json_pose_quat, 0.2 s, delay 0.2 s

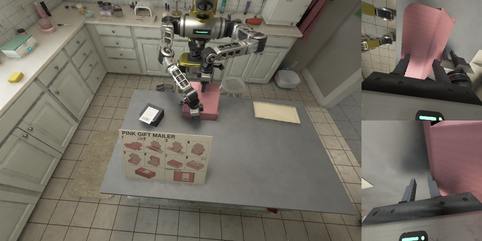R 586 10 925, 2 32 -95, -100 3 -1, 30. L 458 18 1072, -1 0 -100, 100 -3 -1, 58. Base. Camera 1146 -100 1715, -56 -1 -83, -5 100 3
{"right": {"position": [0.586, 0.010, 0.925], "rotation": [0.120, -0.686, 0.709, 0.108], "gripper": 0.030}, "left": {"position": [0.458, 0.018, 1.072], "rotation": [0.004, -0.719, -0.695, 0.001], "gripper": 0.058}, "base": [0.000, 0.000, 0.000]}

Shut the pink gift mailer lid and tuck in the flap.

{"right": {"position": [0.585, 0.010, 0.924], "rotation": [0.121, -0.686, 0.709, 0.109]}, "left": {"position": [0.450, 0.018, 1.047], "rotation": [0.003, -0.718, -0.696, 0.001]}}
